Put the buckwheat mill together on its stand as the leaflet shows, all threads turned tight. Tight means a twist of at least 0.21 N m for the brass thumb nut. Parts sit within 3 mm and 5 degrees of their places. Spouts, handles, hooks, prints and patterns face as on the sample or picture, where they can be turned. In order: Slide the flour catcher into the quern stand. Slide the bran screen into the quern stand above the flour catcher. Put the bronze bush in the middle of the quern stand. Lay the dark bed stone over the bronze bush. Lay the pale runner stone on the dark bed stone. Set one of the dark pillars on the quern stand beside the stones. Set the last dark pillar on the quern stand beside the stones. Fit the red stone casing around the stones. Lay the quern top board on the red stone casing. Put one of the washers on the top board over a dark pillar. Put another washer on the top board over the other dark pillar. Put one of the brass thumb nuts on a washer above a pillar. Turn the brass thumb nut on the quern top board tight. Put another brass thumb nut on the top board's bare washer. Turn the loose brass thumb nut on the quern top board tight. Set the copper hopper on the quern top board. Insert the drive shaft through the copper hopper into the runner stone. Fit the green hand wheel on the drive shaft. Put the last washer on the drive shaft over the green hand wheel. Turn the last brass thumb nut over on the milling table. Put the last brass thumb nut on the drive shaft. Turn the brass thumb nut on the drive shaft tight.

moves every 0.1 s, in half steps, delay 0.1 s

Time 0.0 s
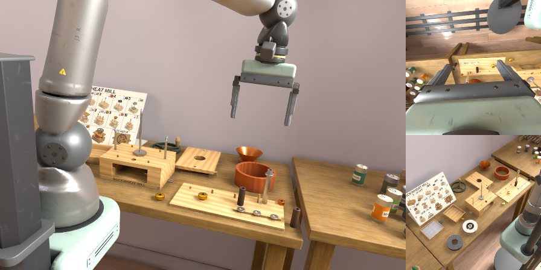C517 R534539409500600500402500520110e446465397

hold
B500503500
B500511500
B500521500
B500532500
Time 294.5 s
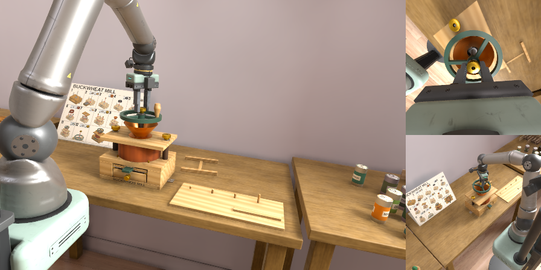C517 R449563503500600500577500564031e436470421

R500500500500608500500
R500500500500584500500
R500500500500540500500
hold
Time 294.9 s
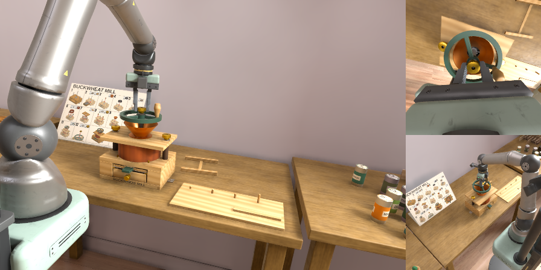C517 R450563503500600500599500511031e432469422

hold
R500500500500500500510
R500500500500500500508
hold
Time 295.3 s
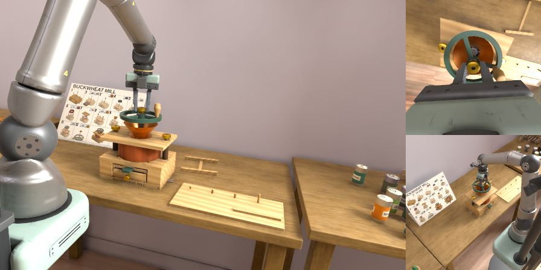C517 R449563503500600500599500511039e432469422

hold
R500500500500492500500
R500500500500454500500
R500502500500414500500e521504497
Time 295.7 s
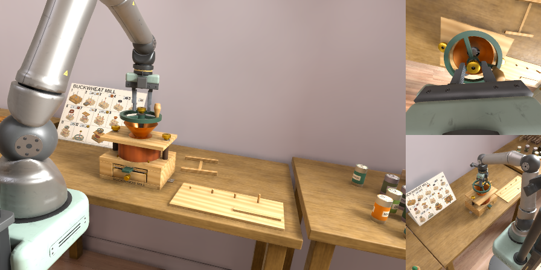C517 R449563503500600500597500526039e433469421

R500502500500396500500
R501500498500394500500
R498500499500392500500e528508494
R500500500500392500500
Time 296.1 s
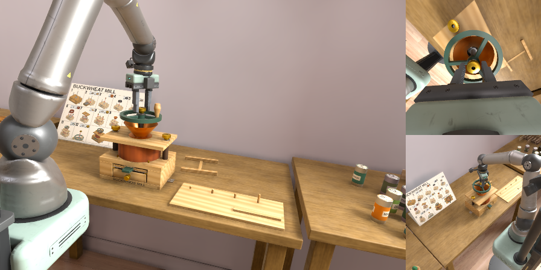C517 R449563503500600500548500588039e438470420

R502500501500394500500
R499500502498394499500e535512494
R500500500498394499500
R503500499500394500500e543518492
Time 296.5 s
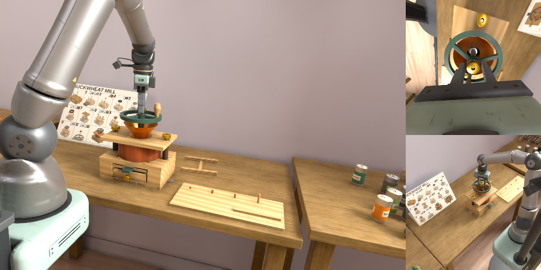C517 R450563503501600500469501595039e445473419

R498500499500392500500
R500500500499392502500e552524493
R499500502499394502500
R502500501500394500500e557532496
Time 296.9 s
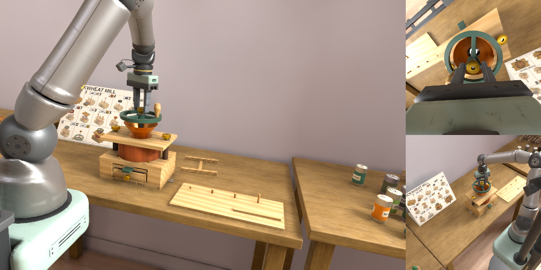C517 R450563503500600500409500542039e456478417

R500500500500394500500
R500502500500394500500e556540497
R500502500500394500500
R500500500500394500500e556548502
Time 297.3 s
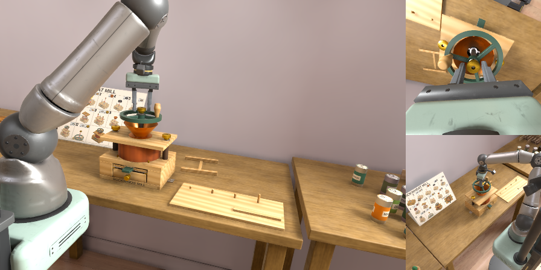C517 R449563503500600500407500462039e468486416

R500500500500394500500
R500500500500394500500
R498500499500394500500e544552509
R500500500500392500500
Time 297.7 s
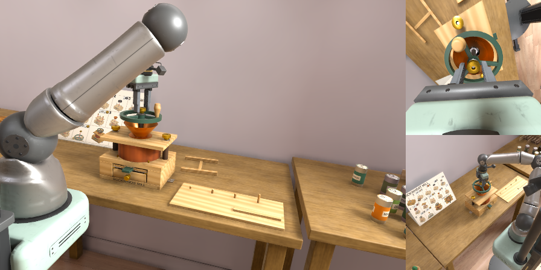C517 R449563503500600500464500407039e479498418

R500502500500392500500
R498500499500394500500e535552515
R500500500500394500500
R502502501500394500500
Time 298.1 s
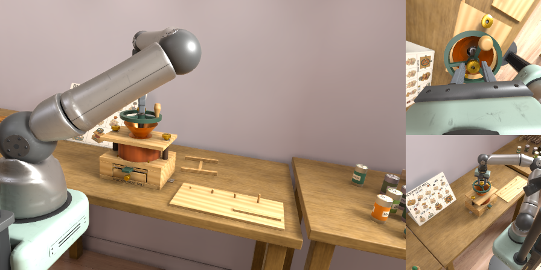C517 R450563503499600500544500410039e487509421

R498502499500394500500e524550518
R500500500500400500500
R500500500500438500500
hold
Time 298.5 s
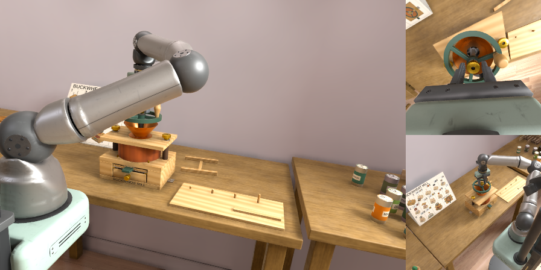C517 R449563503499600500591500458039e491518424

R500500500500498500500
R502500501500500500483
R500500500
hold
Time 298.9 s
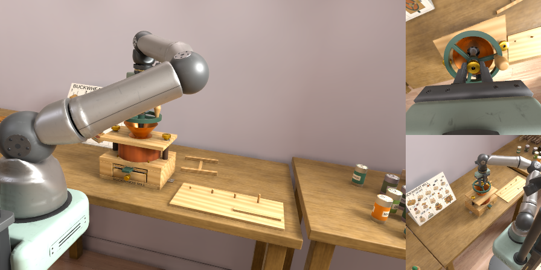C517 R449563503500600500591500459029e491518424

hold
R500500500500508500500
R500500500500546500490e494484494
R500500500500586500500
